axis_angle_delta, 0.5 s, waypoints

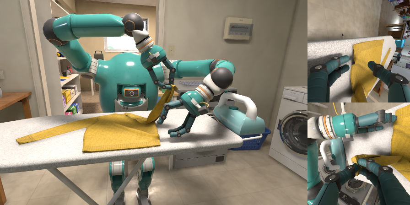R 514 102 1057, 3 56 -83, -13 -82 -56, 0, tips 0 -5 146, 12 6 147, -12 6 147. L 609 71 932, -4 -73 -68, -4 -68 73, 40, tips 0 29 145, 12 -29 146, -12 -29 147. Camera 1114 -94 1165, -94 22 -28, 22 98 2

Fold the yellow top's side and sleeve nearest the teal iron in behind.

right position: -0.9 1.6 -1.2; rotation: 0.40 0.59 -0.70 3.1; thumb: 0.0 3.0 -1.9; index: 0.0 -2.2 -1.3; middle: 0.0 -2.3 -1.3
left position: 0.4 3.9 2.6; rotation: 0.51 0.79 -0.35 0.1; thumb: 0.0 0.0 0.0; index: 0.0 0.1 0.0; middle: 0.0 0.0 0.0
